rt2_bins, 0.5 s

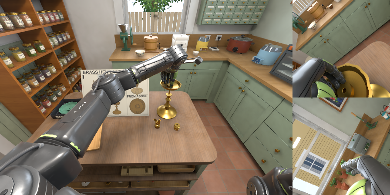R 408 -360 1355, 93 -36 10, -34 -93 -12, 96, tips 15 -12 123, 21 106 124, 4 106 125, -13 107 122, -28 104 102. L 682 181 1084, 0 0 -100, -89 -45 0, 26, tips 15 -26 124, 21 -68 126, 5 -66 125, -12 -60 122, -27 -62 109. Base. Head 27 38. Camera 102 40 1437, 70 36 -61, 45 -89 0

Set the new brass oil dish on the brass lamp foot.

0 128 128 128 128 128 128 0 128 128 128 128 128 128 128 128 128 128 128 128 128 128 128 128 128 121 128 128 128 227 128 128 128 128 128 128 128 128 128 128 128 128 128 128 128 128 128 128 128 128
